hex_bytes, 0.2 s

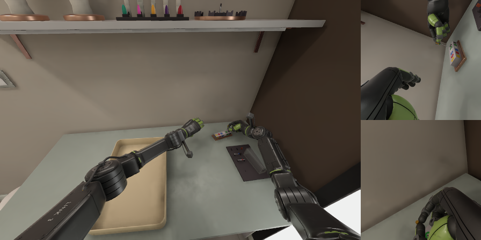R 295 543 612, -72 56 40, 53 7 85, 0, tips 17 37 106, 19 53 107, 7 44 68, -10 41 61, -21 40 55. L 84 533 570, 13 71 69, -80 49 -35, 96, tips 15 12 123, 21 -106 124, 4 -106 125, -13 -107 122, -28 -104 102. Base. Head -8 38. Camera 609, 0 62 78, 100 0 0

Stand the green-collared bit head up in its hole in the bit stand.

7E87FD80B71583D897FFF800800800800800800800800800800800800800800800800800800800800800000800800800800800800800800800800800800800800800800800800800800
